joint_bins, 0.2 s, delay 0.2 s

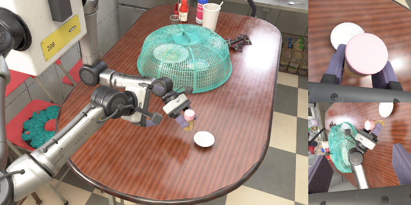R joints 46 51 -59 132 54 -47 84, 442 -94 328, 43 72 -55, 4 -62 -78, 94. L joints -2 -6 -4 102 18 -47 151, 514 113 90, 77 -34 -54, -40 -92 0, 41. Torso joints 419. Base. Camera 668 -702 925, -26 70 -67, 94 35 1

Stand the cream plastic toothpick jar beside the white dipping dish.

128 128 128 128 129 128 127 255 154 122 134 95 115 139 137 86 128 128 128 128
